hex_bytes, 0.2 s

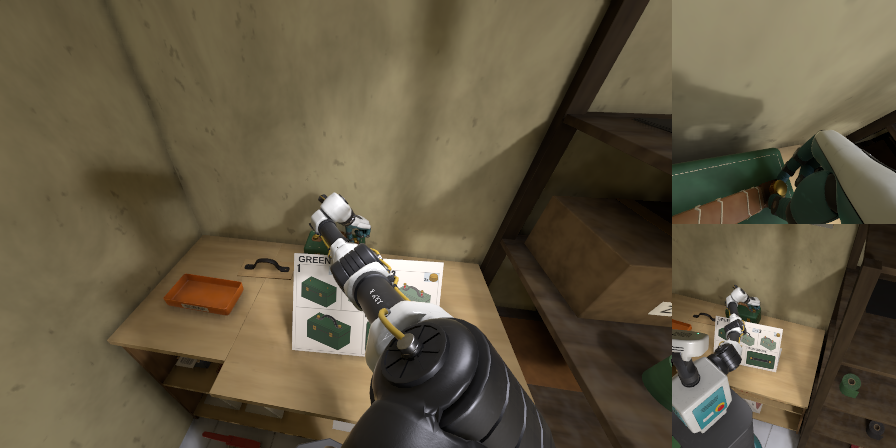R 73 624 732, 0 100 0, 81 0 59, 5, tips 15 32 125, 15 62 126, 7 43 74, -10 40 66, -21 39 59. Base. Head -54 37. Camera 1568, 0 60 80, 100 0 0

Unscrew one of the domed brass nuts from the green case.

7FF7FA8018037F95D2FFF80F84C7E380F7B87E08008007F38008007F37FE8007ED800800800800800
